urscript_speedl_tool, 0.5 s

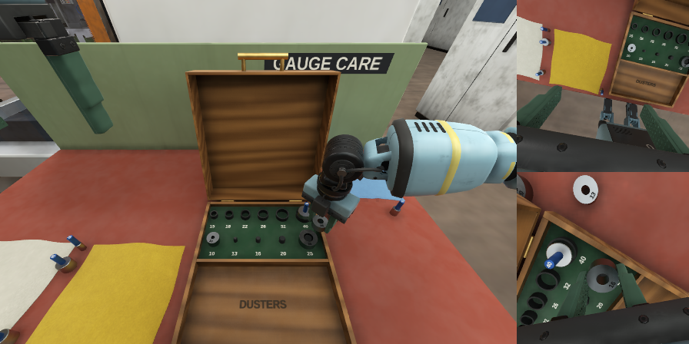R 161 427 287, 1 100 0, 70 -1 -71, 38. L -231 93 190, 0 100 0, 100 0 0, 110. Base. Head 0 41. Camera 516, 0 66 75, 100 0 0

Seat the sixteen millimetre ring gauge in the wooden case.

speedl(in_tool([-0.158, -0.130, 0.005, 0.00, 0.00, 0.00]), a=5) # right
rq_move(255) # right
speedl(in_tool([0.000, 0.000, 0.000, 0.00, 0.00, 0.00]), a=5) # left
rq_move(0) # left
set_base([0.000, 0.000, 0.000])
set_head([0.00, 0.00])
